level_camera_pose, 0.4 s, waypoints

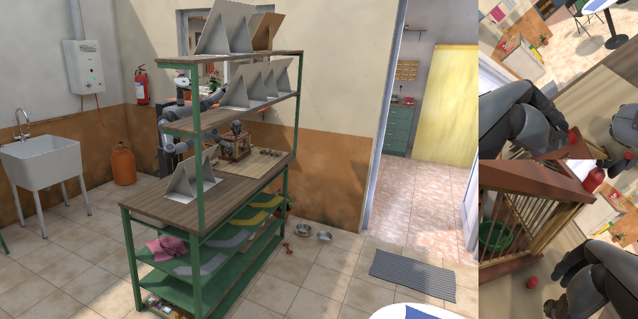R -97 862 2318, 0 100 0, 100 0 1, 28, tips 17 25 123, 26 70 125, 6 70 124, -13 40 67. L -25 707 2378, 0 100 0, -88 0 48, 0, tips 17 -38 124, 24 -54 126, 6 -51 125, -13 -41 67. Base. Camera 1857, 0 36 93, 100 0 0
R476716829500600500600500501028t500500500i500500500m500500500r500500500 L494677844500600500412500548000t500500500i500500500m500500500r500500500 B500500500

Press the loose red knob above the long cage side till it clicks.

Rm500500499 L494679845t502484494i499510496m500507496r500500497
